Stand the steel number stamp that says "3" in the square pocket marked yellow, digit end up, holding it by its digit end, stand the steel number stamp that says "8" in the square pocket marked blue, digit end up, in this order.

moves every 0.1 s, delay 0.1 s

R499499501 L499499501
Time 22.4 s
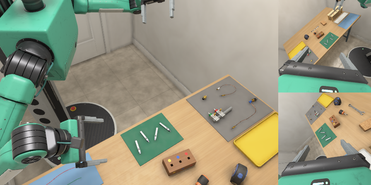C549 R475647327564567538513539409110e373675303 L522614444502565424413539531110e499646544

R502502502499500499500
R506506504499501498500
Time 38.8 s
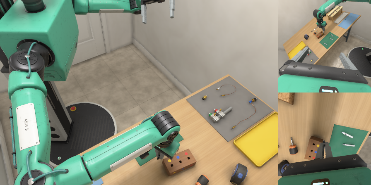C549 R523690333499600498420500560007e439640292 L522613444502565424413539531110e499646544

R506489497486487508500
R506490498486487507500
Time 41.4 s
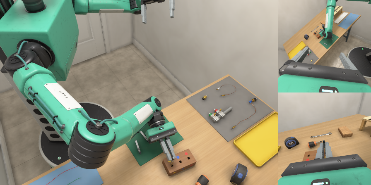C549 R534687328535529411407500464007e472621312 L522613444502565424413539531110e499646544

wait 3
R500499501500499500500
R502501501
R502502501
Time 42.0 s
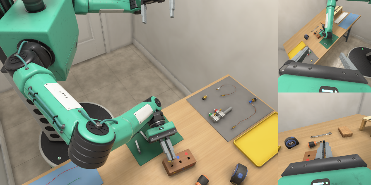C549 R534688328535529411407500463007e472621312 L522613444502565424413539531110e499646544

R501503501
R500503501
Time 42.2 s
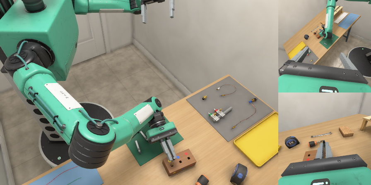C549 R535688328535529411407500463007e472621313 L522613444502565424413539531110e499646544

R499502501
R499502501
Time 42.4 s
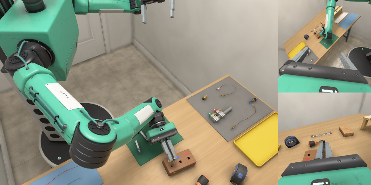C549 R535689328535529411407500463007e473622313 L522613444502565424413539531110e499646544

R499502501
R499502501
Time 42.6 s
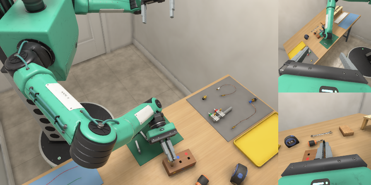C549 R535690328535529411407500463007e473622313 L522613444502565424413539531110e499646544

R499503501
R499504500
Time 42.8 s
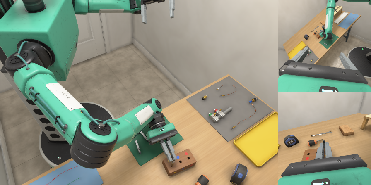C549 R535691328535529411407500463007e473622313 L522613444502565424413539531110e499646544

R499505500
R499504501501500500500
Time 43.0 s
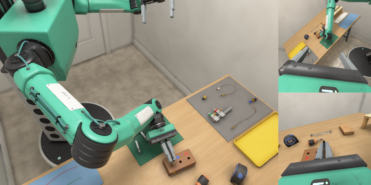C549 R535692328535529411407500463007e473623313 L522613444502565424413539531110e499646544

R499504501
R499504501
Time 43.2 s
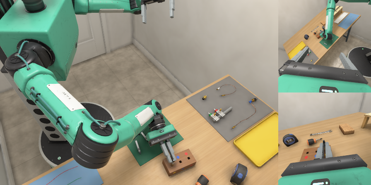C549 R535693328535530411407500463007e473624313 L522613444502565424413539531110e499646544

R499504501
R499504501
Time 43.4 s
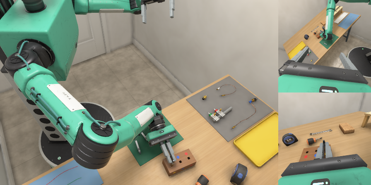C549 R535694328535530411407500463007e474624314 L522613444502565424413539531110e499646544

R499503500
R499502500
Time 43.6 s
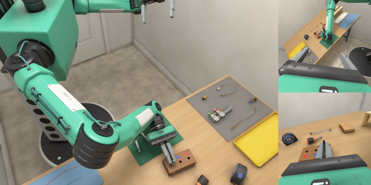C549 R535695328535530411407500463007e474625314 L522613444502565424413539531110e499646544

R499501501
R499501501
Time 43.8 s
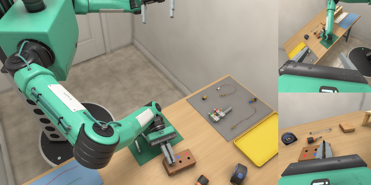C549 R535696328535530411407500463007e474625314 L522613444502565424413539531110e499646544

hold
hold
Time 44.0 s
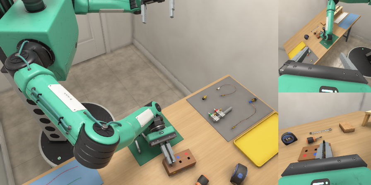C549 R535696328535529411407500463007e474626314 L522613444502565424413539531110e499646544

hold
R499500500500500500515
R499499501
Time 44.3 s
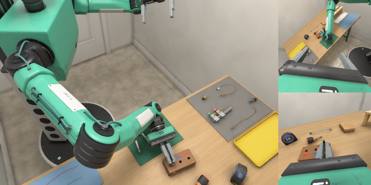C549 R535696328535529411407500463007e474626314 L522613444502565424413539531110e499646544

R498498503502500501500
R497495506503500501500
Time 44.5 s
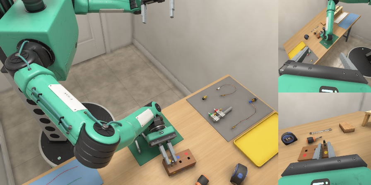C549 R535696328535529411407500463022e474626314 L522614444502565424413539531110e499646544

R495494511505499502500
R493494515509498504500
